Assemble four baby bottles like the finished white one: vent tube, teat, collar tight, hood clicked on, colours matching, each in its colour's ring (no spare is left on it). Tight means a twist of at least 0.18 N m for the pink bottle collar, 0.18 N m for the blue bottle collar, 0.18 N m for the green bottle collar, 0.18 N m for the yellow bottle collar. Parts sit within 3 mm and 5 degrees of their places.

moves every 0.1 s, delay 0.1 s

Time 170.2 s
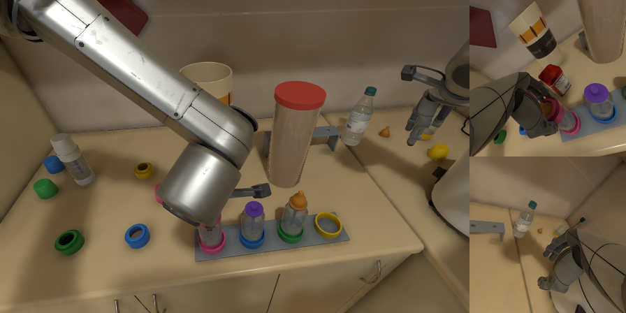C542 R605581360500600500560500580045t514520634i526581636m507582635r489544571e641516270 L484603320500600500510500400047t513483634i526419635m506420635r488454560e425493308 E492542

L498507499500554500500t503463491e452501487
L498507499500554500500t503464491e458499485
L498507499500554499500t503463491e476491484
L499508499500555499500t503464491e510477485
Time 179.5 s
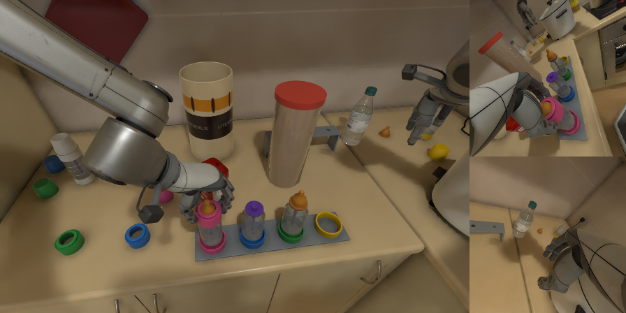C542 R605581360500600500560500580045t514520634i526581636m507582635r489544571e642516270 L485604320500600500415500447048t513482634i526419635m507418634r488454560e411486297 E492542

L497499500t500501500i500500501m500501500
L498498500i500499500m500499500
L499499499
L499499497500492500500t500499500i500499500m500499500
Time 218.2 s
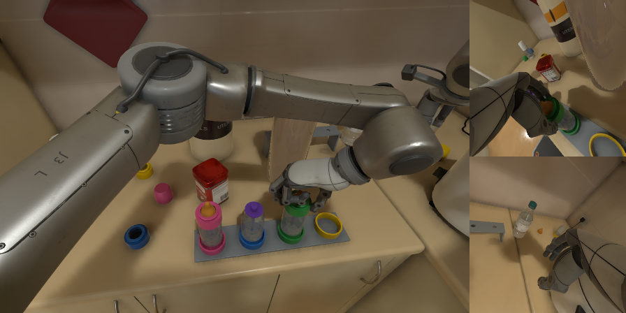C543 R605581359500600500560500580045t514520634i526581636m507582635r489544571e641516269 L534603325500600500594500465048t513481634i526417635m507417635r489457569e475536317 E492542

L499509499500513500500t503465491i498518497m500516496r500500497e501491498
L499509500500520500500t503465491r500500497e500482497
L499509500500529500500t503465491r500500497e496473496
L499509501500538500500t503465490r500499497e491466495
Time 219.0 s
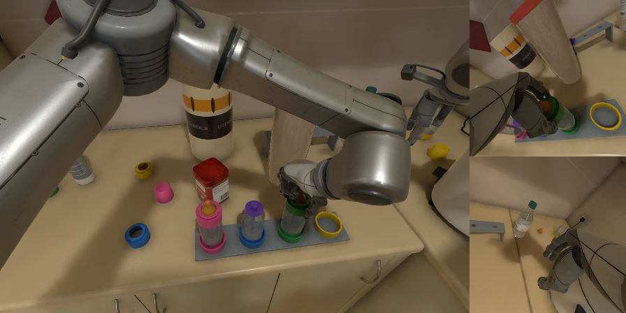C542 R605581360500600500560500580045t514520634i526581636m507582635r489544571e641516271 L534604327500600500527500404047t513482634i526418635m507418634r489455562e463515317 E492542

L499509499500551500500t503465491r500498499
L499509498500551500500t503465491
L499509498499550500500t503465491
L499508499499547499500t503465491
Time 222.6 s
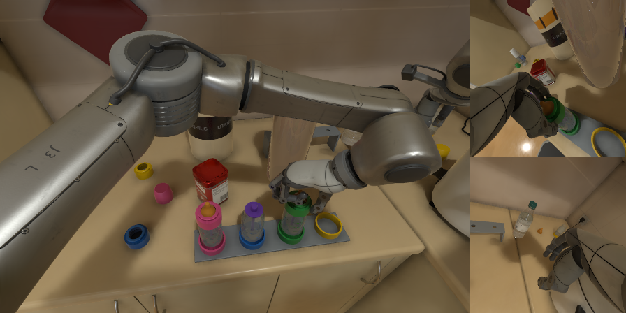C543 R605581359500600500560500580045t514520634i526581636m507582635r489544571e641516269 L534603325500600501588500452051t513484634i526417635m507417635r489457571e474533317 E492542

Lt500494500i499502500m500502500
L499502499500501500500t501480497i499508499m500507498r500499497
L499506499500503500500t503467493i498516497m500513496r500500497e502500499
L499508499500507500500t503465491i499517497m499515495r500500497e501497499
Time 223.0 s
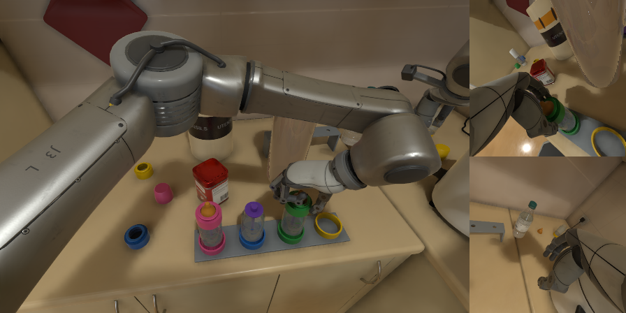C543 R605581359500600500560500580045t514520634i526581636m507582635r489544571e641516270 L534604325500600500587500451048t513483634i525418635m507419635r489456569e475532317 E492542

L499509500500512500500t503464491i499518497m499516496r500500497e500494499
L499509500500519500500t503465491r500500497e497486498
L499509500499527500500t503465491i498517497r500500497e496478496
L499509500499536500500t503465491r500499497e488480499
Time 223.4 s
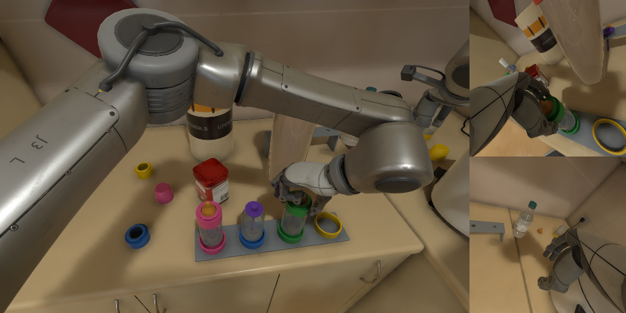C542 R605581360500600500560500580045t514520634i526581636m507582635r489544571e642516270 L534604326500600500570500429047t513482634i526418635m506419634r489456566e473524317 E492542

L499509500500543500500t503465491r500499497
L499509500500546500500t503465491r500499497
L500509499499547500500t503465491r500499497
L500509499499548500500t503465491
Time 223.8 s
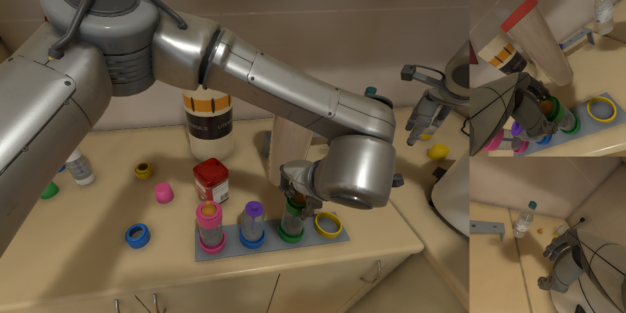C542 R605581360500600500560500580045t514520634i526581636m507582635r489544571e642516271 L534604327500600500510500401047t513482634i526418635m506419634r489455562e460517319 E492542

L500509499500548500500t503465491r500499499
L499509498500548500500t503465491r500499499
L499509497499547500500t503465491
L499509498499544500500t503465491
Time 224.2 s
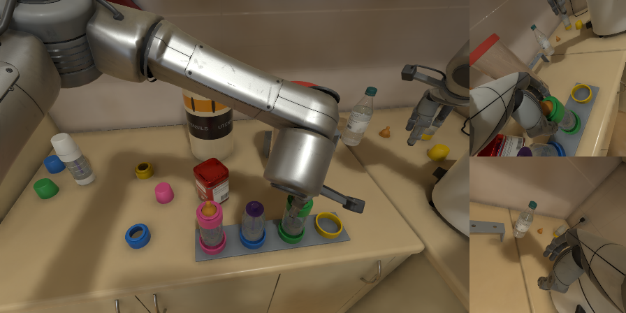C542 R605581360500600500560500580045t514520634i526581636m507582635r489544571e642516270 L535604327499600501442500418047t513482634i526418635m506419634r489454560e443517321 E492542

L499509497499539499500t503465491
L499509497499531499500t503465491
L498509498499523500500t503465491
L498508498499514500500t503465491
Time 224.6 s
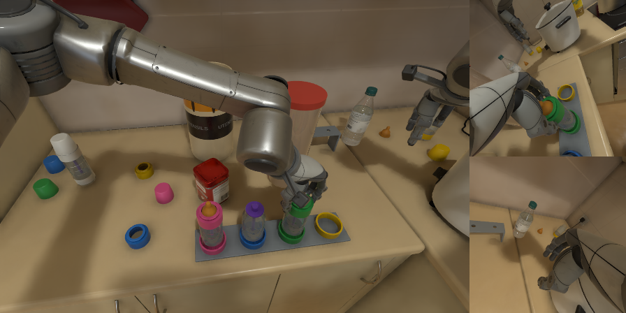C543 R606581360500600500560500580045t514520634i526581636m507582635r489544571e642516270 L535604326500600501411500454047t513482634i526418635m506419634r489454560e433521321 E492542

L499508498499506500500t503465491
Lt503465491
Lt503465491
Lt503465491
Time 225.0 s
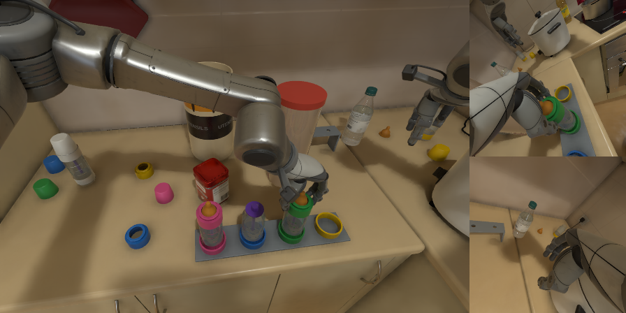C543 R606581360500600500560500580045t514520634i526581636m507582635r489544571e642516270 L535604326500600501409500459047t513482634i526418635m506419634r489454560e431522321 E492542

L498506497t501482497i499509499m500508498
L498501497t500501500i500501500m500501500
L498499498i500499500m500499500
L499499498
L499499498500494500500t500499500i500499500m500499500
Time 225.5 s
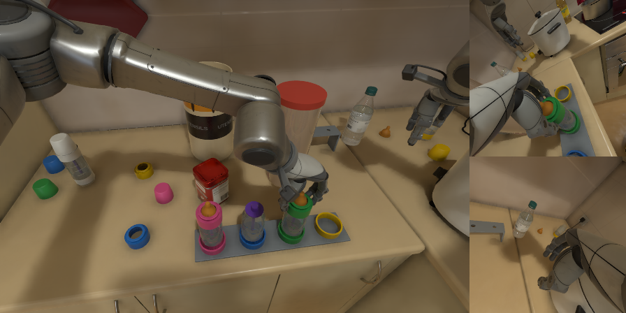C543 R605581359500600500560500580045t514520634i526581636m507582635r489544571e642516269 L534604326500600500409500459051t513485634i526417635m506418635r489454560e431522321 E492542

L498498498500482500500t500500499i500499500m500499500
L499498498500469500500t499504500i500495500m500495500r500500501
L500498498500458500500t499507500i500491500m500491500r500502505
L500499498501452500500t499505500i500493500m501492500r500503507
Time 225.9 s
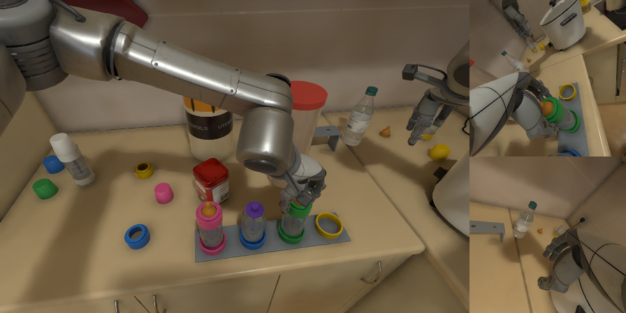C543 R605581359500600500560500580045t514520634i526581636m507582635r489544571e642516269 L534604326500600499428499431056t513487634i526414635m506414635r489454561e440515319 E492542

L500499499501450500500t500502500i500497500m501496500r500503507
L499499499501449501500m501499501r500501506
L499499498501450501500t500499500r500500504e551499491
L499499498501450501500
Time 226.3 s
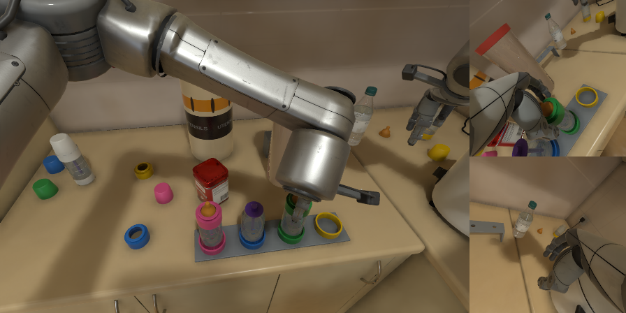C543 R605581359500600500560500580045t514520634i526581636m507582635r489544571e642516269 L534603326501600499496499400066t512490634i526409635m507408635r489457569e459513317 E492542

L499500498500450502500r500500501
L499500498500450501500r500500501e534526498
L499500498500450501500e524545505
L499500498500455501500t501496500i500504500m500504500e517548506
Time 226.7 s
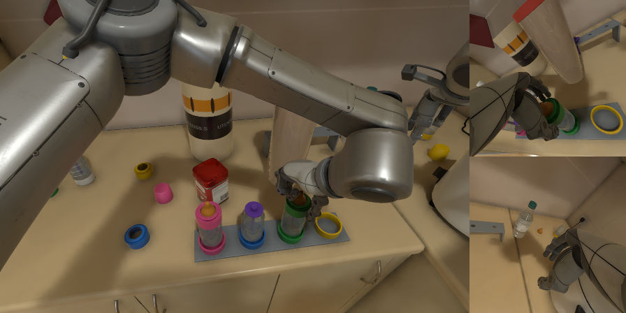C543 R605581359500600500560500580045t514520634i526581636m507582635r489544571e641516270 L534603326501600500566500425065t512490634i526409635m507408636r489457571e472524316 E492542

L499501498500463501500t501494500i500505500m500505500e512543504
L499500497500475501500i500505500m500505499e508532502
Lt501495500i500505500m500505499
L499500497500498500500i500505500m500505500
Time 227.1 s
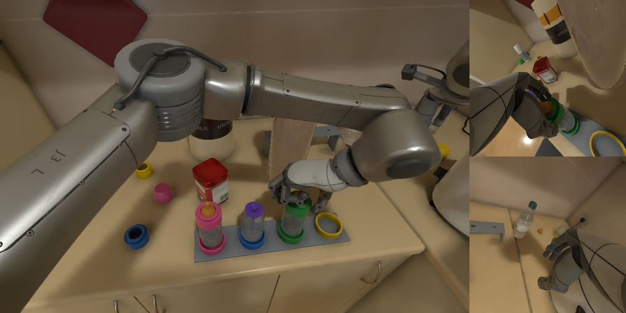C543 R605581359500600500560500580045t514520634i526581636m507582635r489544571e641516269 L534603325500600500593500463055t513485634i526414635m507414635r489457571e475536317 E492542

Lt501496500i500505500
Lt500501500i499500500m500499500
Lt501487499i499505500m500504499r500500499
L499501499500501500500t502474495i499511498m499511497r500500497
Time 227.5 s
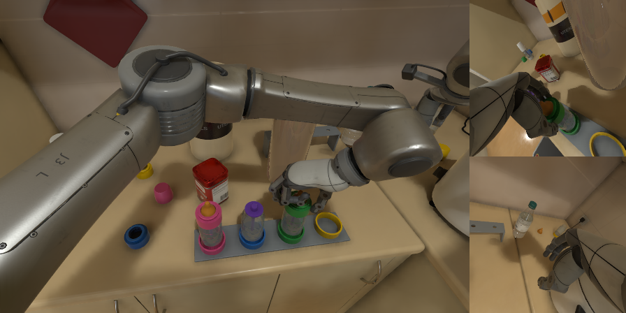C543 R605581359500600500560500580045t514520634i526581636m507582635r489544571e641516269 L534603325500600500593500464051t513484634i526416635m507416635r489457571e475537318 E492542

L499505499500504500500t503465492i499517497m499516496e501497499
L499508499500508500500t503467492r500500497e501496499
L499509499500513500500t503465491i498518497m500516496r500500497e500493499
L499509500500520500500t503465491r500500497e499482497
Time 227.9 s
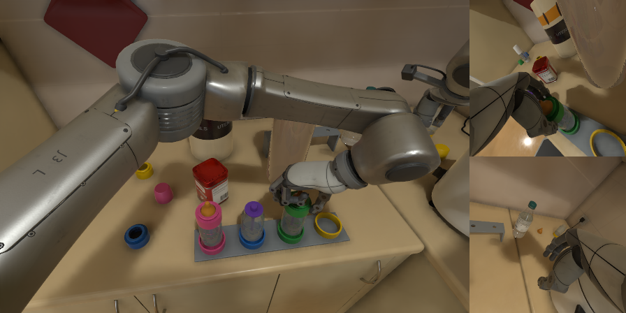C542 R605581360500600500560500580045t514520634i526581636m507582635r489544571e641516270 L534604326500600500588500453047t513482634i526418635m506418634r489457567e475533318 E492542

L499509500500528500500t503465491r500500497e496474496
L499509500500537500500t503465491r500499497e491470496
L499509500499545500500t503465491r500499497e482473499
L499509500499549500500t503465490r500499497
